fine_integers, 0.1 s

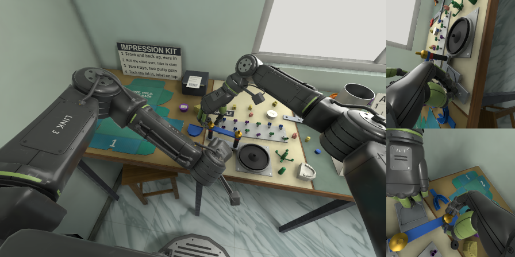R 511 19 96, 0 1 -100, -43 90 0, 22, tips 15 29 124, 24 66 125, 6 65 125, -10 40 66, -21 39 60. L 405 -2 26, 28 32 -90, -77 64 -2, 0, tips 10 -39 123, 22 -42 120, 7 -52 124, -10 -41 61, -22 -40 55. Base. Camera 98 14 560, 63 11 -77, 17 -98 0
51114,1886,9557,-6917,30613,71,2172,1509,2884,12398,2372,6624,12514,642,6487,12538,-994,4037,6591,-2140,3931,5954,40532,-235,2637,-11635,24650,2383,0,1034,-3939,12304,2195,-4247,12011,652,-5187,12391,-961,-4115,6053,-2151,-4035,5453,0,0,0

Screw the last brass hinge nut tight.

51246,1808,9449,-2728,31275,-77,1830,1509,3084,12298,2372,6324,12414,642,6331,12521,-996,4041,6589,-2123,3929,5969,40269,144,1508,-11607,24683,2569,0,1160,-4162,12257,2692,-5483,12527,634,-5098,12385,-967,-4127,6047,-2079,-4034,5426,-1,4,3
